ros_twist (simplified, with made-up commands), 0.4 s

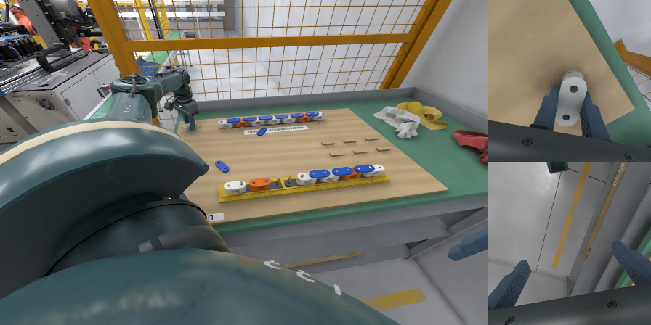R 394 -134 178, 0 0 -100, 0 100 0, 110. L 336 750 26, -1 1 -100, -17 99 1, 27. Base. Head 50 44. Camera 82 63 460, 46 55 -69, 77 -64 0

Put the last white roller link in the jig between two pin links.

right_twist: {linear: {x: 0.000, y: 0.000, z: 0.000}, angular: {x: 0.00, y: 0.00, z: 0.00}}
right_gripper: {position: 0.110}
left_twist: {linear: {x: 0.006, y: -0.031, z: 0.115}, angular: {x: -0.01, y: -0.02, z: -0.10}}
left_gripper: {position: 0.000}
cmd_vel: {linear: {x: 0.000, y: 0.000}, angular: {z: 0.000}}
head: {pan: 0.00, tilt: 0.00}
